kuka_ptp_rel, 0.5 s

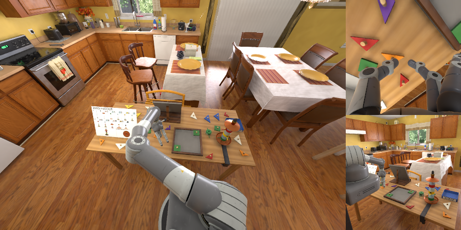R joints -69 90 -66 73 56 83 117, 581 362 78, -5 -5 -100, -79 -61 7, 23, tips 0 -25 176, 30 123 159, 0 22 178, -30 125 157. Torso joints 873. Base. Camera 18 166 1000, 66 7 -75, 11 -99 0

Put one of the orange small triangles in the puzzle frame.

PTP_REL {A1 3.04, A2 2.22, A3 0.86, A4 -9.88, A5 -2.39, A6 -0.60, A7 -4.91}
GRIP(23.3)
SET_index({index_x 0.0, index_y 0.0, index_z -0.9})
